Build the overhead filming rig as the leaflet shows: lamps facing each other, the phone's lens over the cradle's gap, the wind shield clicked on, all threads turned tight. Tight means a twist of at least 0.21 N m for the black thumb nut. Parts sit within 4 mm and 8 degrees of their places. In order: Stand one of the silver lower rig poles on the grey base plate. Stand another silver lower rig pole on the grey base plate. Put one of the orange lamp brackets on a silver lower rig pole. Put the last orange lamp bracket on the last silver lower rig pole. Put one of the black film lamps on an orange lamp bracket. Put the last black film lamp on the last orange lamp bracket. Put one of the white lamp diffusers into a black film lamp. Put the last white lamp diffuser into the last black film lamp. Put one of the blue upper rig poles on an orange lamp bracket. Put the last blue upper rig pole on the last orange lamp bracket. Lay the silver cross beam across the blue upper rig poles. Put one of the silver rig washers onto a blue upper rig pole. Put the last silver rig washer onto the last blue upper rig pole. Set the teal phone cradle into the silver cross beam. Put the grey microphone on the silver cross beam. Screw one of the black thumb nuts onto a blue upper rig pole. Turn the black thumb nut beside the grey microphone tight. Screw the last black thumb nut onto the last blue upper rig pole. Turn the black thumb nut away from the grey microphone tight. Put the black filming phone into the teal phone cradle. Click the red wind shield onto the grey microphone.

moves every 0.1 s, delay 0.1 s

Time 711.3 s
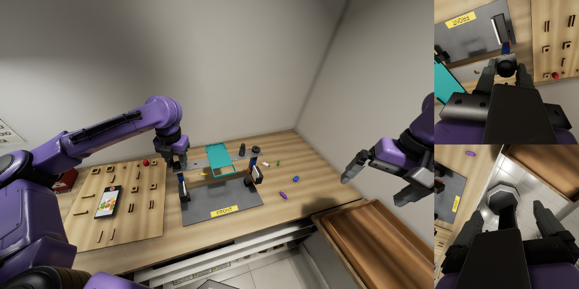C543 R591585297500600500584500445094e626545222 L466610335500600500400500501040e392572299

L500499500500434500500e498489497
L499499500500434500500
L500500500500434500500
L500500500500434500500e498491497
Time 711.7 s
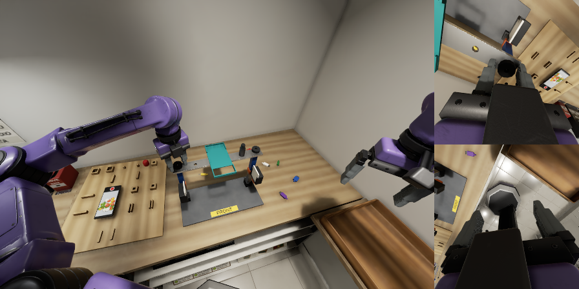C543 R591585297500600500583500445094e626545222 L466610335500600500430500428040e392568298

L500500500500434500500
L500500499500434500500
L500499500500434500500e501489498
L500499500500435500500
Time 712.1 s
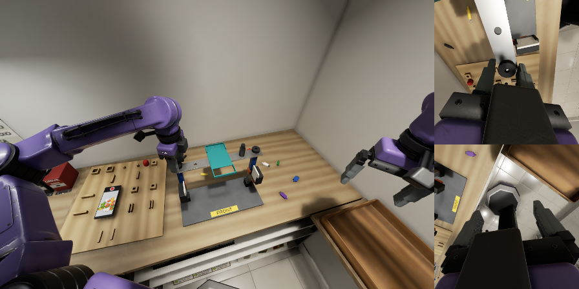C543 R591586297500600500584500445094e626545222 L466610335500600500504500400040e391564297

L500500500500434500500
L500500500500434500500e500490497
L500500499500434500500
L500500499500434500500e501491498
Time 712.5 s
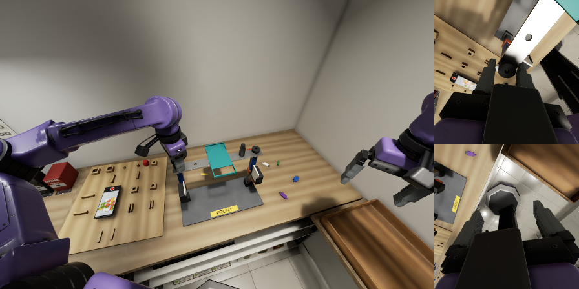C543 R591585297500600500583500445094e626545222 L466610335500600500574500433040e392561296

L500500500500434500500
L500500500500434500500
L500500500500434500500e501490497
L500499500500438500500
